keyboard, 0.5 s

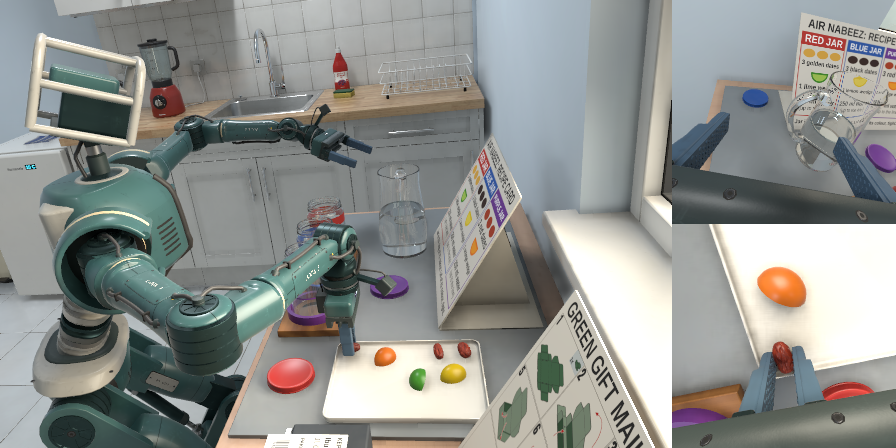R -51 600 840, 0 100 0, -14 0 -99, 19. L 12 420 1423, 86 36 -37, -39 0 -92, 110. Base. Camera 637, -5 39 92, 99 12 0

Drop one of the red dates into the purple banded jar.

R> a10 r99 w19 x2
